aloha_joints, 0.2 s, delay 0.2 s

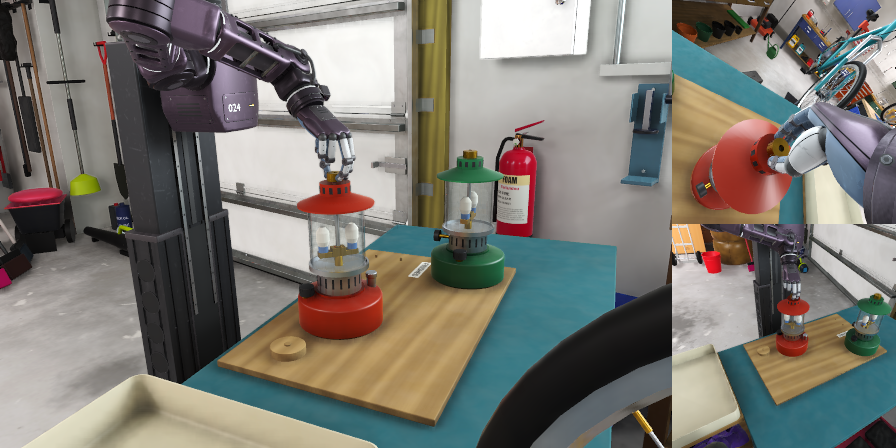R joints 112 52 -122 134 52 -78 107, 444 -175 1112, 0 0 -100, 95 -31 0, 21, tips 12 21 105, 20 55 106, 5 56 106, -8 35 48, -18 35 43. Torso joints 804. Base. Camera 870 -968 1281, -46 84 -28, 88 47 -4
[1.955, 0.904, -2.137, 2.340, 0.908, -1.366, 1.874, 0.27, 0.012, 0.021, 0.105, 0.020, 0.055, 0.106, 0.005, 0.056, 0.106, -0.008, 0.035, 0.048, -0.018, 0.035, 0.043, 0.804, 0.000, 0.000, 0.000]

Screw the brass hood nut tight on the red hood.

[1.992, 1.126, -2.174, 2.259, 1.055, -0.835, 0.923, 0.35, 0.012, 0.018, 0.105, 0.020, 0.059, 0.106, 0.005, 0.060, 0.106, -0.008, 0.033, 0.048, -0.018, 0.035, 0.044, 0.805, 0.000, 0.000, 0.000]
